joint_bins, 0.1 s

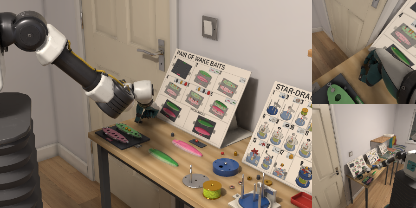R joints 0 44 72 41 -36 36, 436 -567 11, 21 25 -95, 77 -64 0, 7, tips 17 31 106, 18 63 108, 6 43 75, -10 40 66, -22 39 59. Torso joints 443. Base. Camera -1388 -240 837, 91 -20 -38, -22 -98 -2

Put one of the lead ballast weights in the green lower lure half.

131 126 124 128 128 125 19 128 128 128 128 128 128 128 128 128 128 128 128 128 128 128 128 128 128 128
